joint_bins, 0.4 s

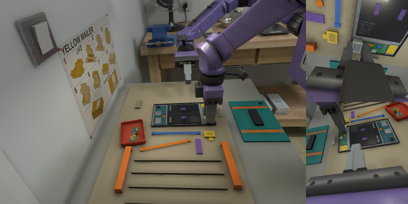R joints 123 54 40 103 15 -55 95, 494 -116 90, -2 89 -45, 100 2 0, 0. L joints 143 4 37 108 -18 -57 69, 435 45 44, 0 0 -100, 2 -100 0, 23. Torso joints 661. Base. Camera 522 568 449, 14 -82 -55, -99 -10 -10

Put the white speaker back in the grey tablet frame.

128 128 128 128 128 128 128 0 126 126 127 128 126 132 127 0 128 128 128 128
